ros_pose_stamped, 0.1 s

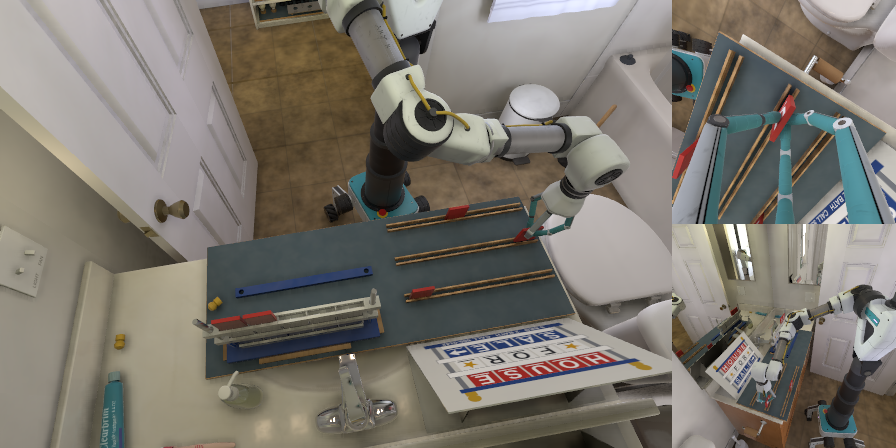R 551 106 82, 0 -1 -100, 96 -28 0, 2, tips 0 -10 198, 4 5 197, -4 5 197. Base. Camera 737 -507 945, -45 16 -88, 42 90 -5
pose: {position: {x: 0.5509, y: 0.1061, z: 0.0816}, orientation: {x: 0.799, y: 0.602, z: -0.002, w: 0.003}}
gripper: {position: 0.0025}
thumb: {thumb_x: 0.0000, thumb_y: -0.0101, thumb_z: 0.1980}
index: {index_x: 0.0040, index_y: 0.0050, index_z: 0.1968}
middle: {middle_x: -0.0040, middle_y: 0.0050, middle_z: 0.1967}
base: {forward: 0.0000, left: 0.0000, turn_left: 0.000}

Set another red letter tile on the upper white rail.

pose: {position: {x: 0.5477, y: 0.0803, z: 0.1275}, orientation: {x: 0.799, y: 0.602, z: -0.002, w: 0.003}}
gripper: {position: 0.0188}
thumb: {thumb_x: 0.0000, thumb_y: 0.0099, thumb_z: 0.1900}
index: {index_x: -0.0159, index_y: -0.0090, index_z: 0.1868}
middle: {middle_x: 0.0160, middle_y: -0.0090, middle_z: 0.1867}
base: {forward: 0.0001, left: 0.0000, turn_left: 0.000}
